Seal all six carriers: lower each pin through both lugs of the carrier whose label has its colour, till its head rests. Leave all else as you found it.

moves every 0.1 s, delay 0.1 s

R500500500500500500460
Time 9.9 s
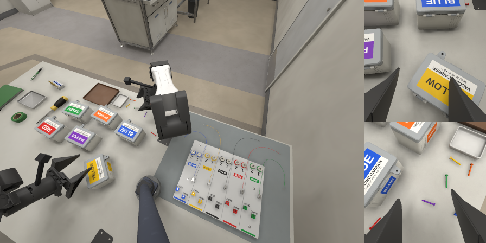C561 R443629347442581489478497597075 L401631277538571559580507440075

R500501500500497499460
R500502500501493498460
R500503500502488497479
R501504500503482496500
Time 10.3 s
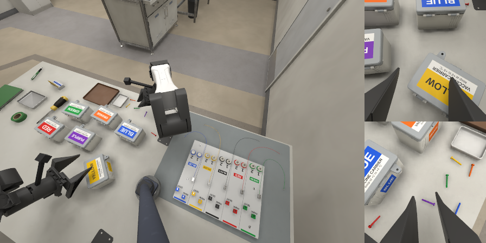C561 R443630347444581487473497596023 L401631277538571559580507440075

R501505500502479495500
R502505501502477494500
R502506501502476495500
R503506501502476496500
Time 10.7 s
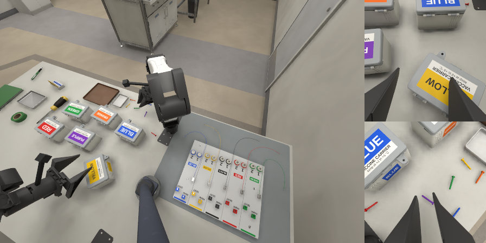C561 R443631347453585476451498587023 L401631277538571559580507440075

R503508502501476496500
R503510503500475497500
R503513504500475497500
R503516504499475498500
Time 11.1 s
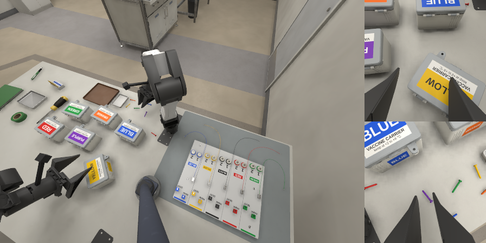C561 R444634347465586464428499569023 L401631277538571559580507440075

R503521505499476498500
R503525506498476499500
R503528506498478499500
R503528505498481499500
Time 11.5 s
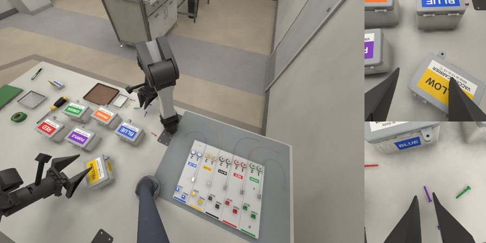C561 R445640348478586454411502546023 L401631277538571559580507440075

R502523504498485499500
R501517503499490500500
R500511502500494500500
hold
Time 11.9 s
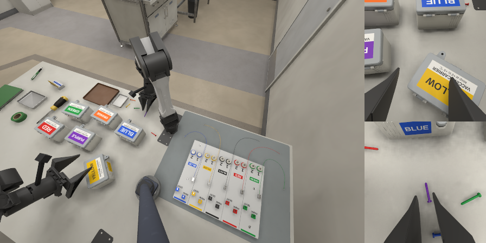C561 R446648349487585449405504531023 L401631277538571559580507440075

hold
R500501501500499500500
hold
hold
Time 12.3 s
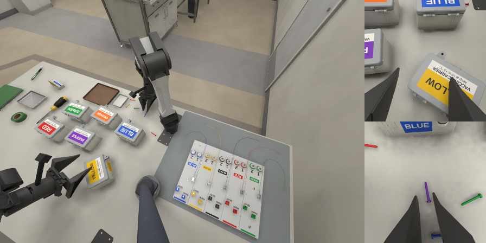C561 R446648350487585449405504530023 L401631277538571559580507440075

R499505501
R499512502500499500500
R500517503499499499500
R500518501
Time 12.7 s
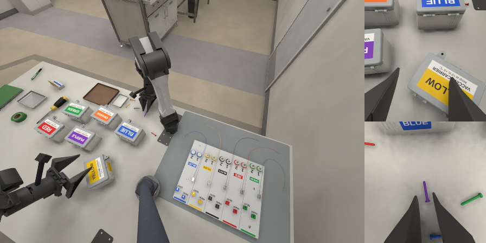C561 R446650350487585449405504530023 L401631277538571559580507440075

R501515500
R501510500499499499500
R500507500
R501507500500499500477
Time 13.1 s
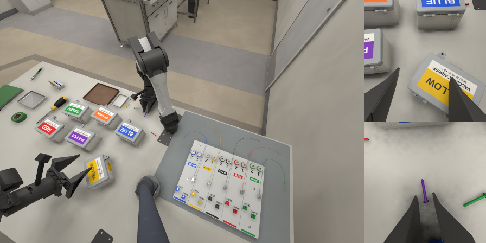C561 R446654350488584447405505530023 L401631277538571559580507440075

hold
hold
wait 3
R500497500
R499487500502499501500
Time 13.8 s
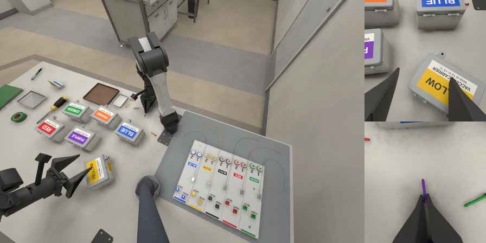C561 R446654350488584447405505529006 L401631277538571559580507440075

R496478504507495503500
R491472510513491505500
R487470512517488507500
R487471509518487507500
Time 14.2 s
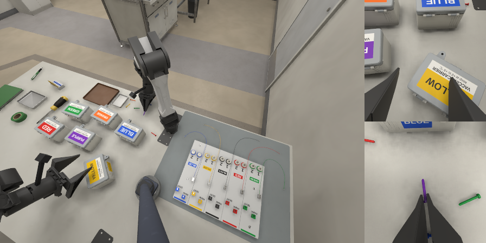C561 R445648351488587452403501525006 L401631277538571559580507440075

R487473506518486507500
R487475505518486507500
R486477505518486507500
R486478504517486507500
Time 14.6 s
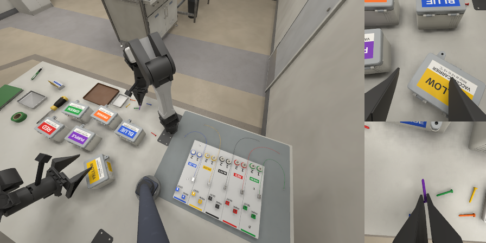C561 R440639354487594469401489509006 L401631277538571559580507440075

R485480503517485507500
R483482503517485507500
R481484502518484507500
R479485502518484507500
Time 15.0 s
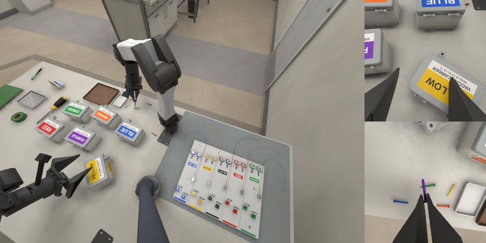C561 R435633355483597485402481489006 L401631277538571559580507440075

R478486502517485507500
R476487501517485508500
R474488500517485508500
R471489499517484508500
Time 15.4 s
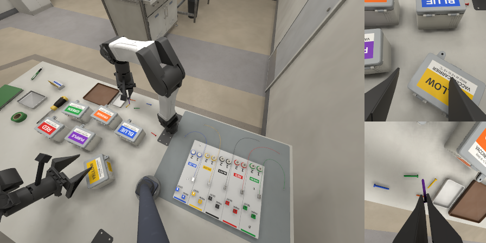C561 R428629356477597501408478468006 L401631277538571559580507440075

R468490499517484509500
R466491497517485509500
R464491494517485509500
R462492492517485509500
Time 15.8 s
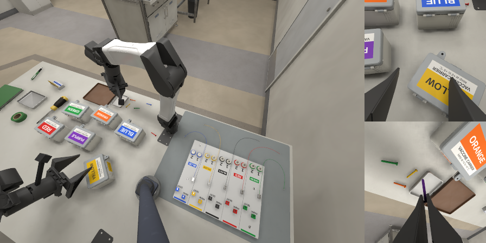C561 R419626355466593514418478447006 L401631277538571559580507440075

R460493489516484510500
R457495486516484510500
R455498480516484510500
R455502476515485509500
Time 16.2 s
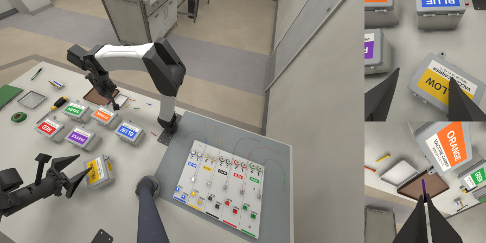C561 R405624352453585524431481430006 L401631277538571559580507440075

R456504470515485509500
R456506466515485510500
R456508459515485511500
R458511456514485511500
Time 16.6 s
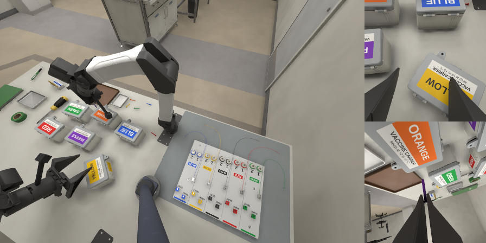C561 R390624343438574528447488416006 L401631277538571559580507440075

R465512457512487510500
R473513462509490508500
R483511472506493505500
R490508482504496503500
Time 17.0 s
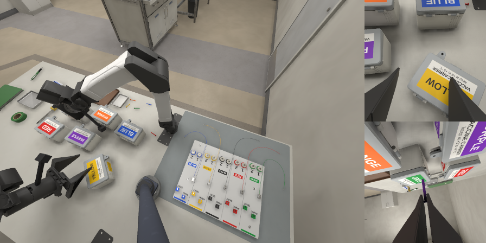C561 R377627328426561527462494408006 L401631277538571559580507440075

R495505490
hold
hold
hold
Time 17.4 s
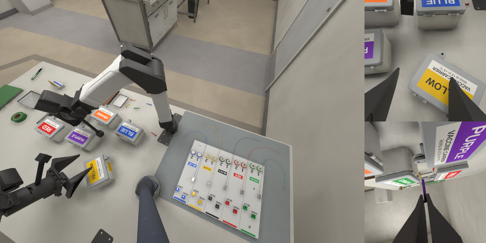C561 R375629324423558526465496406006 L401631277538571559580507440075

R497510501501499498500
R495516503501500496500
R494518503
R494513504500500497500
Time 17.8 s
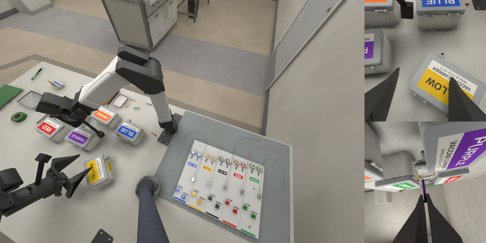C561 R374632324425560527465498406006 L401631277538571559580507440075

R495505503
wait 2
R497499501
R497500501501500501500
R497500501
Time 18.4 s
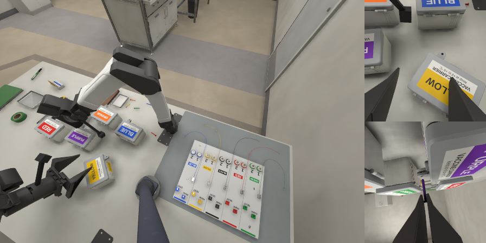C561 R373635325426562527465499406006 L401631277538571559580507440075

hold
hold
R499504501500500499500
R500508501500500498500
R500511500501500497500
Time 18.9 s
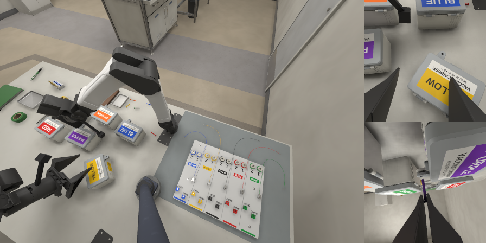C561 R373635325426562527465499406006 L401631277538571559580507440075

R500510500
R500508502
R500504502500501499500
hold
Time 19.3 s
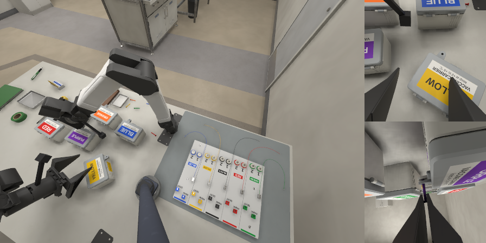C561 R373638325427563527465500406006 L401631277538571559580507440075

R500502500500500499500
hold
R500502500500500499509
R500505500
R500509500500500498509
R499510500
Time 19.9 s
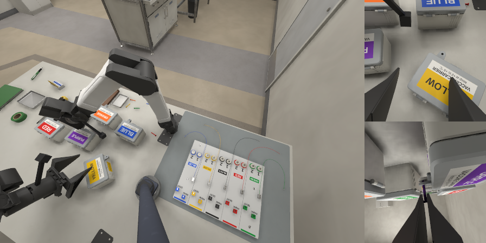C561 R373639325428563527465500406007 L401631277538571559580507440075

R500510500500500498500
R500507501
hold
hold
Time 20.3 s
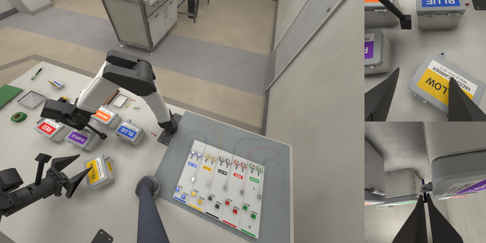C561 R373641325429565527465501406007 L401631277538571559580507440075

R500502501500501500510
R500503500500500500505
hold
R500503500
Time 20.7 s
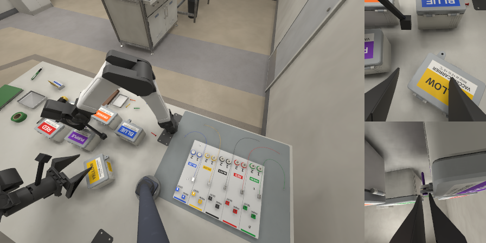C561 R373641325429565528465501406012 L401631277538571559580507440075

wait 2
R500493500500500500500
R501483502499501501500
R507473512495505502500
R514467524490510503510
R520471533487515503500
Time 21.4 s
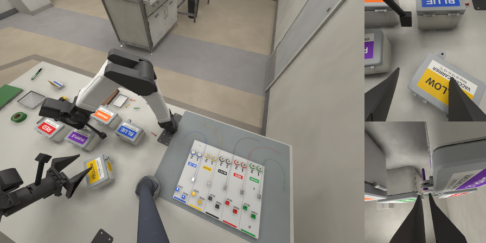C561 R374638326429565528464500407012 L401631277538571559580507440075

R524479535485517502500
R526488533484518501500
R529494531483518500500
R531497529484519499500
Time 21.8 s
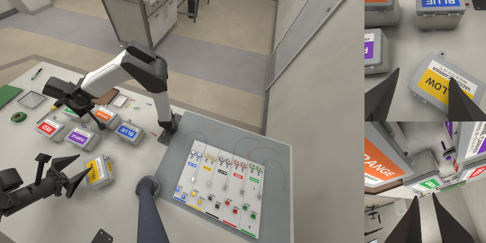C561 R381630337433568530447484417022 L401631277538571559580507440075

R531497527484519499500
R530498524484518500500
R530499522484518501500
R530500520484519501500
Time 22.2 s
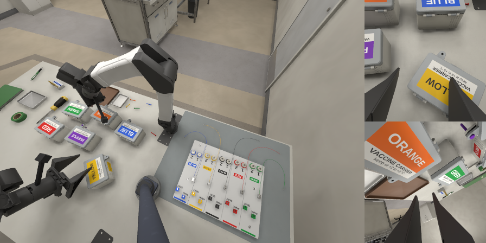C561 R390629347440574531431471434022 L401631277538571559580507440075

R530500518484519501500
R529500517485519501500
R529501515485519501500
R528501514485519501500
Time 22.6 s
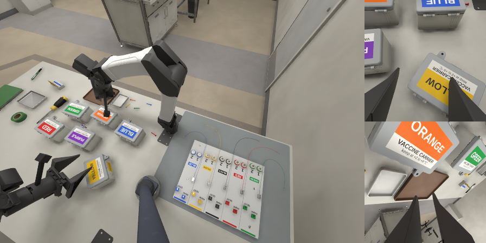C561 R400629354445578530419460457022 L401631277538571559580507440075

R528502512485519501500
R527502511485519502500
R527503509485520502500
R526503508485520502500
